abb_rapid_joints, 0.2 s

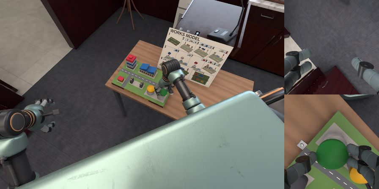R joints 3 12 95 13 -98 -85, 433 -305 103, 0 1 -100, 7 100 1, 46, tips 0 -32 145, 12 31 146, -12 31 146. L joints -6 16 139 13 -105 3, 427 267 305, 45 0 -89, -88 16 -45, 66, tips 0 42 145, 12 -41 147, -12 -41 147. Torso joints 888. Base. Camera 112 -23 830, 43 -18 -89, -38 -92 0
T_ROB_R: MoveAbsJ [2.7,12.4,94.8,12.9,-97.6,-84.6], vmax, fine, tool0;
T_ROB_R: g_MoveTo 46.3;
T_ROB_R: Set_thumb [0.0,-32.0,145.2];
T_ROB_R: Set_index [11.5,31.3,146.3];
T_ROB_R: Set_middle [-11.5,31.4,146.4];
T_ROB_L: MoveAbsJ [-5.8,15.7,139.2,13.4,-104.8,2.9], vmax, fine, tool0;
T_ROB_L: g_MoveTo 65.5;
T_ROB_L: Set_thumb [0.0,41.9,145.2];
T_ROB_L: Set_index [11.5,-40.8,146.6];
T_ROB_L: Set_middle [-11.5,-40.8,146.6];
Set_torso [888.0];
Set_base [0.0,0.0,0.0];

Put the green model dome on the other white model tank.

T_ROB_R: MoveAbsJ [2.7,10.9,94.5,11.1,-96.8,-83.9], vmax, fine, tool0;
T_ROB_R: g_MoveTo 30.9;
T_ROB_R: Set_thumb [0.0,-19.8,142.2];
T_ROB_R: Set_index [11.5,21.3,144.3];
T_ROB_R: Set_middle [-11.5,21.4,144.4];
T_ROB_L: g_MoveTo 66.5;
T_ROB_L: Set_thumb [0.0,42.6,145.2];
T_ROB_L: Set_index [11.5,-41.6,146.6];
T_ROB_L: Set_middle [-11.5,-40.3,146.5];
